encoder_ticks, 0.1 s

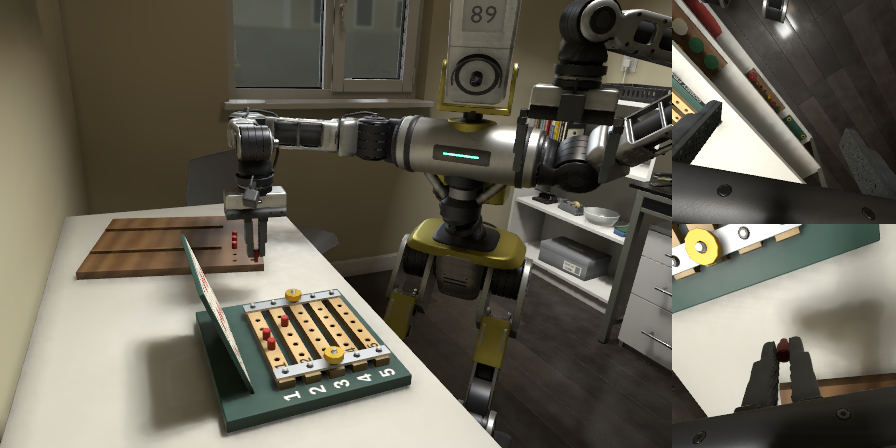R joints 92 67 -86 110 -87 96 -1, 408 -309 105, -1 -1 -100, 70 -72 0, 11. L joints 149 47 -110 111 -45 101 -119, 317 191 321, 0 0 -100, 0 100 0, 110. Torso joints 287. Base. Camera 1116 202 486, -84 -41 -35, -45 89 4
3099,2807,1066,3294,1055,3137,2034,11,3743,2587,800,3306,1533,3196,690,110,287,0,0,2048

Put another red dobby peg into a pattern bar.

3091,2689,1070,3218,1046,3131,2053,0,3743,2588,800,3305,1533,3197,690,110,287,0,0,2048
